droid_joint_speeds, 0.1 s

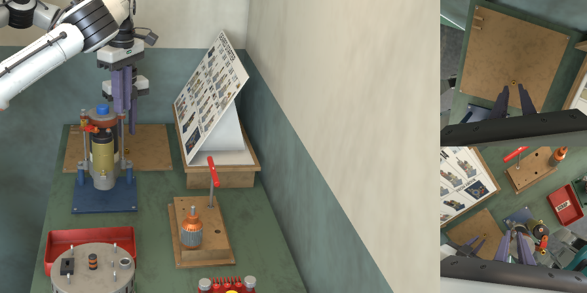R joints 121 7 -115 75 -55 80 122, 495 -20 248, 0 0 -100, -90 -44 0, 19. L joints 99 16 -122 60 -66 70 127, 587 153 77, 0 0 -100, 100 0 0, 26. Torso joints 359. Base. Camera -68 -1226 846, 52 71 -47, 82 -56 7

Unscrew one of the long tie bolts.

[0.03, -0.01, -0.03, 0.00, 0.02, -0.02, 0.32, 1.00, 0.00, 0.00, 0.00, 0.01, 0.00, 0.00, 0.00, 0.80, 0.000, 0.000, 0.000, 0.00]
